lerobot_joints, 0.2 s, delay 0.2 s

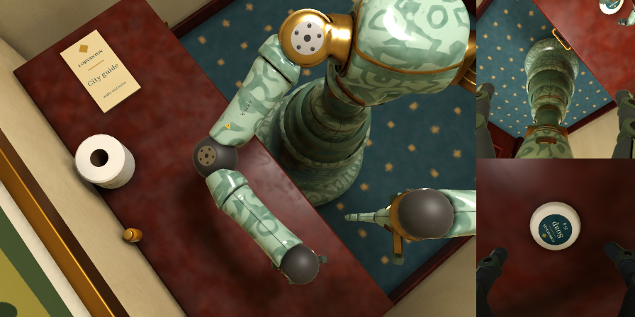R joints 71 35 -65 92 70 -100 35, 446 -131 58, 0 0 -100, 96 26 0, 70, tips 0 -41 96, 0 40 97. L joints 120 18 -87 97 -66 98 -10, 358 -11 266, 0 0 -100, 0 -100 0, 83, tips 0 50 96, 0 -49 97. Torso joints 322. Camera 426 -250 957, -21 -1 -98, -12 99 1
{"right_j1.pos": 71.4, "right_j2.pos": 35.4, "right_j3.pos": -65.4, "right_j4.pos": 91.8, "right_j5.pos": 70.0, "right_j6.pos": -99.9, "right_j7.pos": 35.1, "right_grip.pos": 84, "right_thumb_x.pos": 0.0, "right_thumb_y.pos": -40.6, "right_thumb_z.pos": 96.5, "right_index_x.pos": 0.0, "right_index_y.pos": 39.9, "right_index_z.pos": 96.7, "left_j1.pos": 119.8, "left_j2.pos": 18.5, "left_j3.pos": -86.8, "left_j4.pos": 96.7, "left_j5.pos": -66.2, "left_j6.pos": 97.7, "left_j7.pos": -9.5, "left_grip.pos": 100, "left_thumb_x.pos": 0.0, "left_thumb_y.pos": 49.7, "left_thumb_z.pos": 96.4, "left_index_x.pos": 0.0, "left_index_y.pos": -49.3, "left_index_z.pos": 96.7, "t1.pos": 322.5}

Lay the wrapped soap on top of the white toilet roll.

{"right_j1.pos": 68.2, "right_j2.pos": 35.0, "right_j3.pos": -66.8, "right_j4.pos": 89.8, "right_j5.pos": 67.2, "right_j6.pos": -96.0, "right_j7.pos": 33.8, "right_grip.pos": 84, "right_thumb_x.pos": 0.0, "right_thumb_y.pos": -40.8, "right_thumb_z.pos": 96.0, "right_index_x.pos": 0.0, "right_index_y.pos": 39.7, "right_index_z.pos": 96.5, "left_j1.pos": 119.8, "left_j2.pos": 18.5, "left_j3.pos": -86.8, "left_j4.pos": 96.7, "left_j5.pos": -66.2, "left_j6.pos": 97.7, "left_j7.pos": -9.5, "left_grip.pos": 100, "left_thumb_x.pos": 0.0, "left_thumb_y.pos": 49.7, "left_thumb_z.pos": 96.4, "left_index_x.pos": 0.0, "left_index_y.pos": -49.3, "left_index_z.pos": 96.7, "t1.pos": 322.5}
